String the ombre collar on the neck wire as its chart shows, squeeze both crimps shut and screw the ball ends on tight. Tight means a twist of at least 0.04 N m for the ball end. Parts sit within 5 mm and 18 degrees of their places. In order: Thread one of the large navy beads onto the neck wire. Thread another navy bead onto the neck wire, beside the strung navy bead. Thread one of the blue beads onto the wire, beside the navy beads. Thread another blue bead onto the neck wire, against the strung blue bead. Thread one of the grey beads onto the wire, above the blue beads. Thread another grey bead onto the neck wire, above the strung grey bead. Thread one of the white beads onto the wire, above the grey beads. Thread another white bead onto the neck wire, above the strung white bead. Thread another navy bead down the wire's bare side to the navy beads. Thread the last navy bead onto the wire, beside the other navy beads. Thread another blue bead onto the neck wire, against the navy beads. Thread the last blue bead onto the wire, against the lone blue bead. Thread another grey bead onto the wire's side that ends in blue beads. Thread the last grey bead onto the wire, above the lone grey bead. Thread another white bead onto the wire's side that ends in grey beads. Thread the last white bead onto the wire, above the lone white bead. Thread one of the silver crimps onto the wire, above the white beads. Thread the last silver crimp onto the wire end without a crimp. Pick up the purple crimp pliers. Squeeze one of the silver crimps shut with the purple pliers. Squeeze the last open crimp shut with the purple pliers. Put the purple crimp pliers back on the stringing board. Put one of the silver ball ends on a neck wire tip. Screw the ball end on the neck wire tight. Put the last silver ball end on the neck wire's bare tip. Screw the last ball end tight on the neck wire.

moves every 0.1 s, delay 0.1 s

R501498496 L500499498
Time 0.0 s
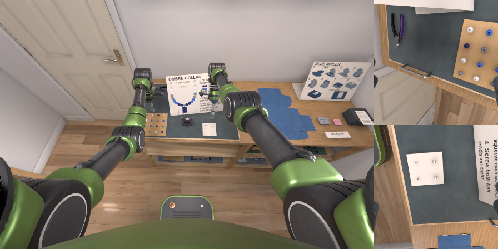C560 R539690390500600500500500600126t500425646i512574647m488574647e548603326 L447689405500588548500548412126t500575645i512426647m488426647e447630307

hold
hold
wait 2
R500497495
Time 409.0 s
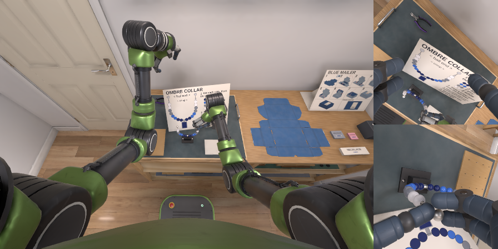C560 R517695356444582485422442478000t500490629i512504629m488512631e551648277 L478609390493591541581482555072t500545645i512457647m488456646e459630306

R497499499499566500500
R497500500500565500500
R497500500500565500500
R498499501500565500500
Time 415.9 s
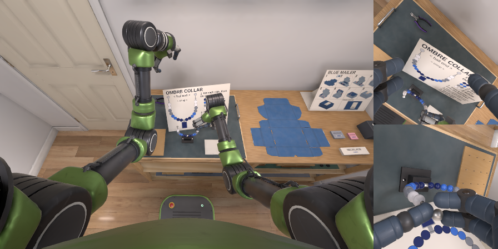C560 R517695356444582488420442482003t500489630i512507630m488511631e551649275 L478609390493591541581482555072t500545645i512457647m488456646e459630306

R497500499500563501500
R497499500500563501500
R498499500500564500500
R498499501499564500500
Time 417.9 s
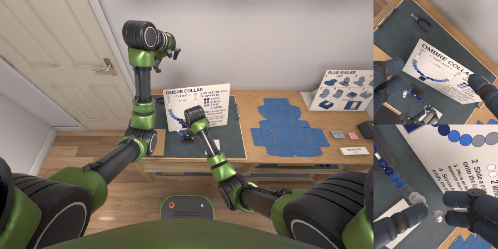C560 R517696359521582554529442576015t500483629i512515630m488516631e547651265 L479609390493591541581482555072t500545645i512457647m488456646e459630306

R500499500491515505500
R500499501485524509500
R500499501482531512500
R500498501483530513500
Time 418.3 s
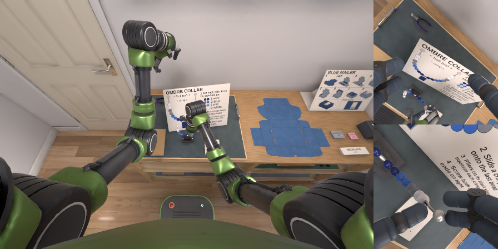C560 R517696359524589538549455574015t500483629i512516631m488516631e546650271 L479609390493591541581482555072t500545645i512457647m488456646e459630306

R500498500487524511500
R500498499493515508500
R501499498497507504500
R500499498
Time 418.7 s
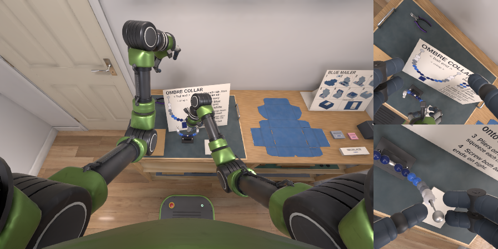C560 R517696359520596517573473563015t500483629i512516631m488516631e546647278 L479609390493591541581482555072t500545645i512457647m488456646e459630306

hold
hold
hold
hold
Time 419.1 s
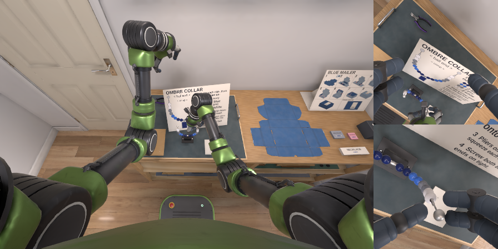C560 R517696359520596517574474562015t500483629i512516631m488516631e546647279 L479609390493591541581482555072t500545645i512457647m488456646e459630306

hold
Rt500504500i500496500m500496500
R501499498t500505500i500495500m500495500
Rt500505500i500495500m500495500
Rt500505500i500495500m500499500
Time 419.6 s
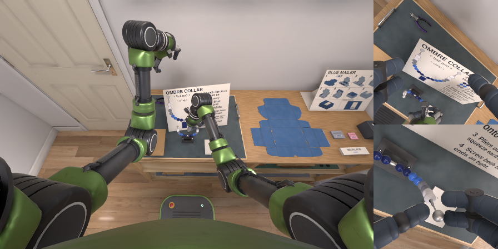C560 R517696359520596517574474562010t500486629i512513631m488514631e546647279 L479609390493591541581482555072t500545645i512457647m488456646e459630306

Rt500505500i500495500m500501500
Rt500499500i500495500
Rt500503498i500498499m500496498
Rt500511492i500493495m500489494
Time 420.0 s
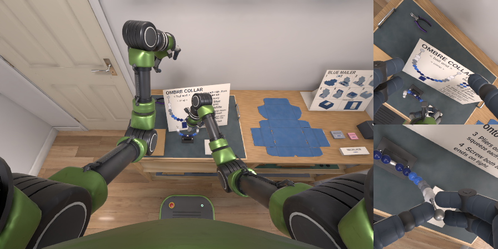C560 R517696359520596517574474562004t500490630i512507631m488514632e546647278 L479609390493591541581482555072t500545645i512457647m488456646e459630306

Rt500518486i500489491m500484491
Rt500518486i500488492m500483490
R500499499500502500500t500515489m500481489
R501500500500514500500t500513492i500493496
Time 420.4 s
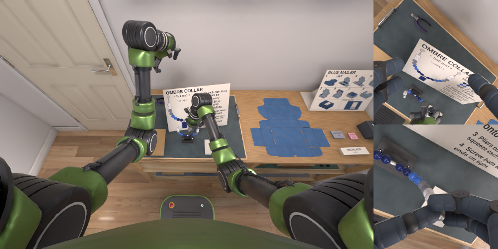C560 R517696359520596517574474562000t500496625i512501626m488513631e546647278 L479609390493591541581482555072t500545645i512457647m488456646e459630306

R501500501500528500500m500480488
R501500501500538500500i500493496
R501500500500538500500
R501500500501527500500
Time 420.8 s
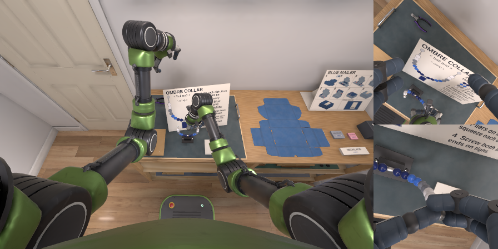C560 R517696359524596511588473540000t500496626i512500626m488513631e546647279 L479609390493591541581482555072t500545645i512457647m488456646e459630306

Rm500479487
hold
hold
hold
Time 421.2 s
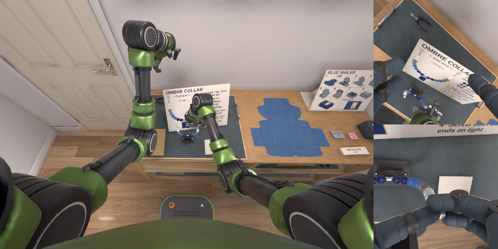C560 R517695359526596505595473518000t500496626i512500626m488513631e546647278 L479609390493591541581482555072t500545645i512457647m488456646e459630306

Rt500507496i500496498m500489494
Rt500500499i500499500m500499500
Rt500499500i500501500m500501500
Rt500497500i500503500m500502500
Rt500497500i500504499m500503499
Rt500493501i500510501m500505499
Rt500492503i500511503m500505499
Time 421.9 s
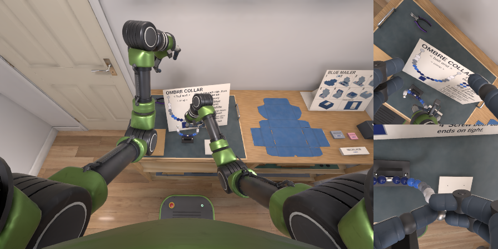C560 R517696359526596505595473517000t500493626i512503626m488516632e546647278 L479609390493591541581482555072t500545645i512457647m488456646e459630306

Rt500493502i500509503m500501499
Rt500496502i500506503m500497500
Rt500498501m500496500
hold
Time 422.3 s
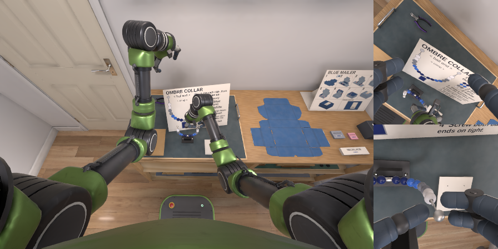C560 R517696359526596505595473518015t500484628i512514629m488519631e546647278 L479609390493591541581482555072t500545645i512457647m488456646e459630306

hold
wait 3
R501499498t500504500i500496500m500496500
R501499498499500500500i500495500m500495500
Rt500504500i500495500m500495500
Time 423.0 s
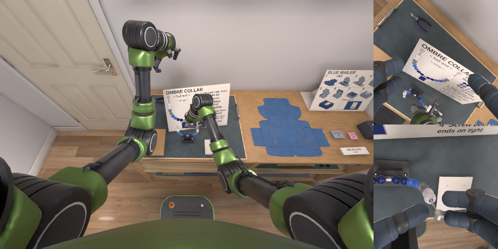C560 R517696359526596505595473518011t500486629i512514631m488514631e546647277 L479609390493591541581482555072t500545645i512457647m488456646e459630306

Rt500504501i500495500m500495500
Rt500504501i500495500m500500499
Rt500499500i500495500m500500499
Rt500504498i500498499m500496498
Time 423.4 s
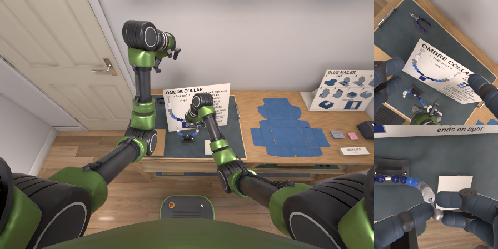C560 R518696359526596504595473518004t500489630i512508631m488513631e546647278 L479609390493591541581482555072t500545645i512457647m488456646e459630306

Rt500511492i500494495m500489495
Rt500518486i500489492m500484491
Rt500518485i500488492m500482490
R500499499501504500500t500516488m500481489
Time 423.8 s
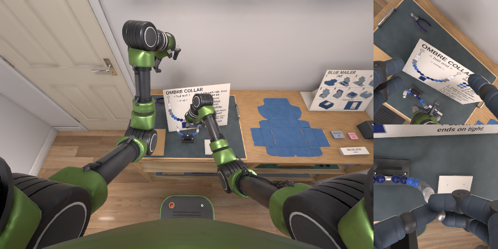C560 R518696359526596504595473518000t500493626i512501626m488512631e546647278 L479609390493591541581482555072t500545645i512457647m488456646e459630306

R501499500501523500500t500514491i500493496m500480488
R503500500500544500500t500512492m500484490
R505500501500559500500t500512492i500492496m500495498
R505500500500561500500i500491496m500496499
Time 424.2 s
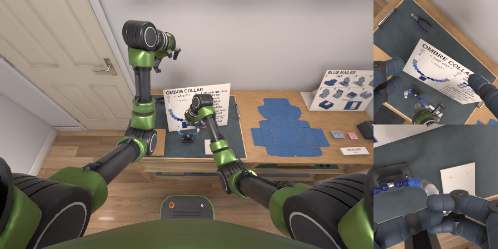C560 R518696359527596495595473485000t500498624i512500625m488497623e547647278 L479609390493591541581482555072t500545645i512457647m488456646e459630307

R505500500501543500500t500513492
R504500499501522501500t500513491i500490496m500495498
Ri500489495m500494497
Rt500513490i500489494
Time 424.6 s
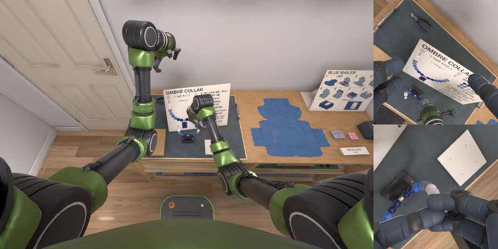C560 R518695359521596484578473443000t500499625i512500627m488497625e547648276 L479609390493591541581482555072t500545645i512457647m488456646e459630306

Ri500489494m500493496
Rt500514490
Rt500512491i500491495m500494497
Rt500503496i500499498m500502500
Rt500490502i500511502m500513503
Rt500484504i500515503m500518505
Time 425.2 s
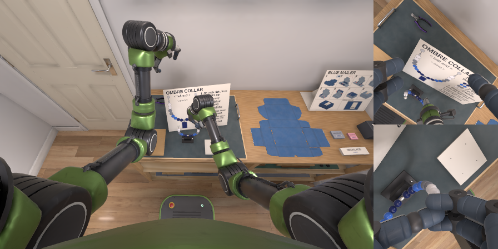C560 R518695359521596484578474443000t500499625i512500627m488497626e547648276 L479609390493591541581482555072t500545645i512457647m488456646e459630306

Rt500485505i500514504
Ri500509502m500515505
Ri500505501m500512504
Ri500502500m500508503
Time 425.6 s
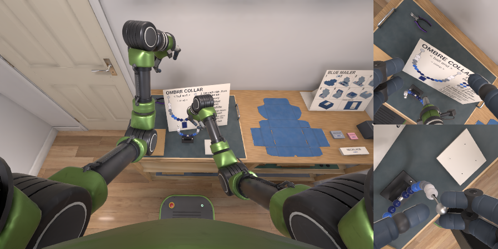C560 R518695359521596484577474443012t500484629i512514630m488512629e547648276 L479609390493591541581482555072t500545645i512457647m488456646e459630306

R500499499m500502501
Rm500498500
hold
R500499498
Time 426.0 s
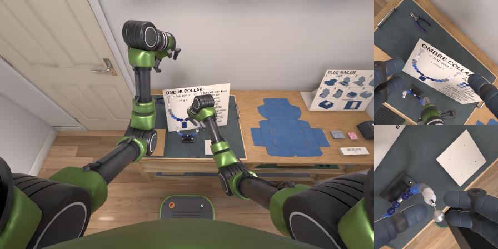C560 R518696359521596484578474443017t500483630i512516630m488518631e547648276 L478609390493591541581482555072t500545645i512457647m488456646e459630306

hold
hold
hold
R500499499500490499500
R499499499500478499500
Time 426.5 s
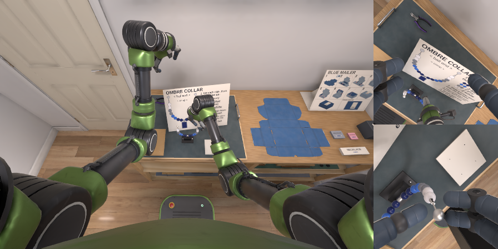C560 R519696359521596484578474443016t500483630i512516630m488517631e547648276 L479609390493591541581482555072t500545645i512457647m488456646e459630306

R498499499500465500500
R498500499500456500500
R498500499500451500500
R497499498500450500500
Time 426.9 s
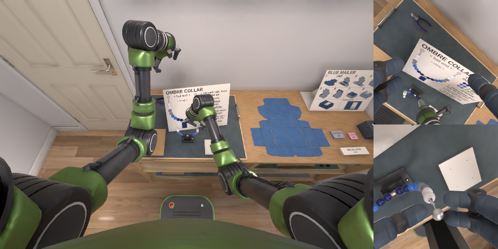C560 R518696359526596493593473475016t500483630i512516630m488516631e547648276 L479609390493591541581482555072t500545645i512457647m488456646e459630306

R497499498500450500500
R498499497499451500500
R499500497499457500500
R499499498499466500500
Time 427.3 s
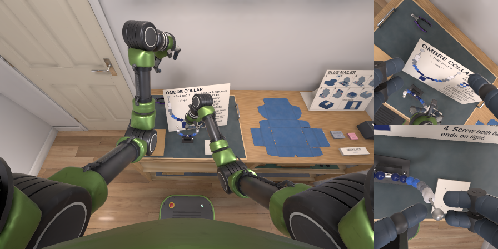C560 R517696359526596510590473535016t500483630i512516630m488516631e546647278 L479609390493591541581482555072t500545645i512457647m488456646e459630306

R499499499500480500500
R499499499500491500500
hold
hold
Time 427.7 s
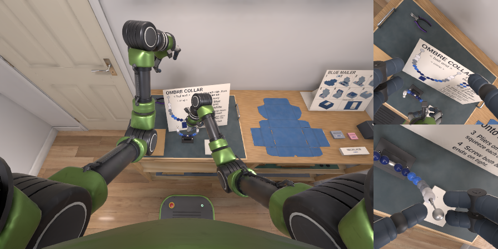C560 R517696359521596517574473561016t500483630i512516630m488516631e546647278 L479609390493591541581482555072t500545645i512457647m488456646e459630306

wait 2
Rt500504500i500496500m500495500
Rt500505500i500495500
Rt500505500i500495500m500494500
Rt500505500i500495500m500499499
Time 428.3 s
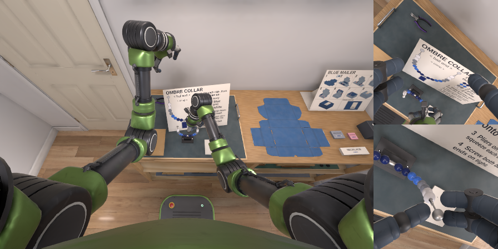C560 R517696359521596517574473561009t500487630i512512631m488513631e546647278 L479609390493591541581482555072t500545645i512457647m488456646e459630306

Rt500505500i500495500
Rt500500499i500495500
Rt500499499i500495500
Rt500508495i500496497m500493497
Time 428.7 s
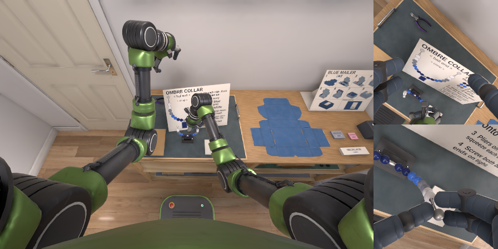C560 R517696359521596517574473561004t500489630i512507631m488514631e546647278 L479609390493591541581482555072t500545645i512457647m488456646e459630306

Rt500516489i500492493m500488493
Rt500520484i500489490m500484490
R501499500500504501500t500516488i500491494m500483490
R501499501500523501500t500511493i500493497
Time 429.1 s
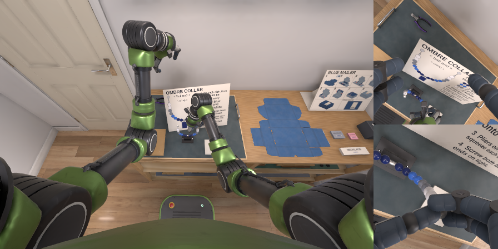C560 R517696359521596517574473561000t500496624i512501625m488512630e546647278 L479609390493591541581482555072t500545645i512457647m488456646e459630306

R502499502500544500500t500507497i500497499m500486493
R502500502500559500500i500498500m500492497
R503500502500560500500t500505497i500498500m500501502
R503500502501543501500t500505498i500498500m500501502
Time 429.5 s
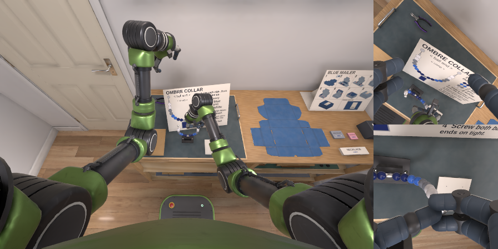C560 R517695359527596503595473514000t500497625i512502627m488502626e546647279 L479609390493591541581482555072t500545645i512457647m488456646e459630307

Rt500502500i500499501m500502502
Rt500500502i500501502m500504503
R502501499500501500500
Ri500500501
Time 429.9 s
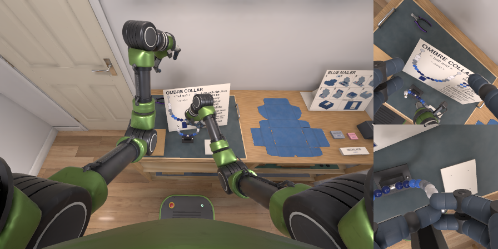C560 R518695359526596497596474487000t500496627i512503629m488504627e547648277 L479609390493591541581482555072t500545645i512457647m488456646e459630307

Rm500503502
Rt500498501i500502501m500505503
Rt500491501i500508501m500509503
Rt500487502i500512501m500511503
Rm500512503
Rm500512504
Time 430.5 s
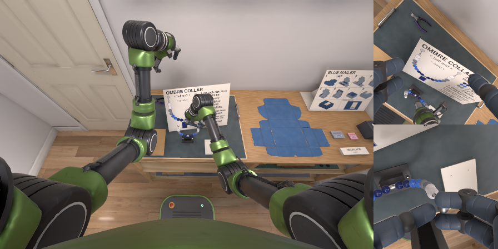C560 R518695359526596496596473487002t500489629i512510630m488507627e547647277 L479609390493591541581482555072t500545645i512457647m488456646e459630306

Rm500510503
Rm500505502
Rm500499500
hold
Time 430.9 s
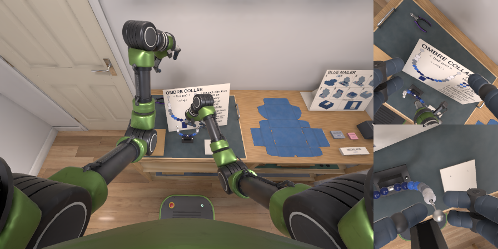C560 R518696359526596496596473488017t500483630i512516630m488519631e547647277 L478609390493591541581482555072t500545645i512457647m488456646e459630306

hold
hold
Rm500499500
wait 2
Rt500499500i500502500m500501500
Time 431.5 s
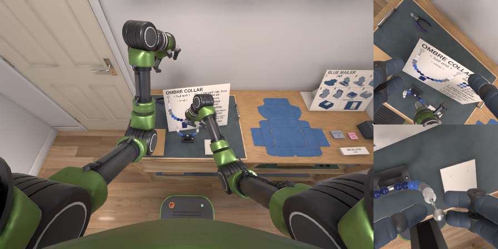C560 R518696359526596496596473488016t500483630i512516630m488516631e547648277 L479609390493591541581482555072t500545645i512457647m488456646e459630306

hold
R500497499i500501500
R499494499
R497487499
R494479500
R499474505501502500500t500492500i500508500m500508500
